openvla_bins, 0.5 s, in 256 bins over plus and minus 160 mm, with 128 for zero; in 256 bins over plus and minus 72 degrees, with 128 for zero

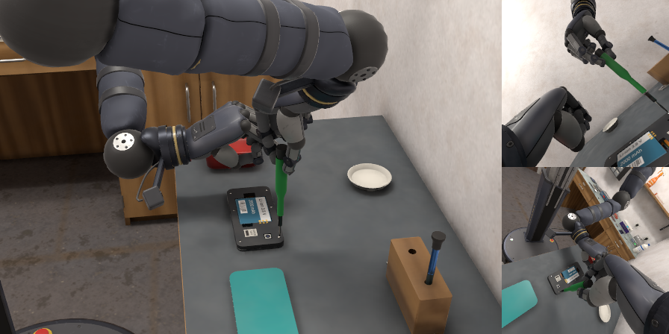R 42 -8 853, 7 80 60, -61 -44 66, 2, tips 16 36 125, 16 62 125, 7 45 63, -10 43 56, -21 40 52. L 41 -23 984, 85 29 44, -51 69 52, 0, tips 21 -44 81, 17 -48 124, 6 -44 74, -10 -40 66, -23 -38 60. Base. Camera 1489, -1 -83 -56

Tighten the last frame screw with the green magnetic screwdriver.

128 126 127 128 128 128 0 128 128 128 128 128 128 128 128 128 128 128 128 128 128 128 128 128 128 128 128 128 0 128 128 128 128 128 128 128 128 128 128 128 128 128 128 128 128 128 128
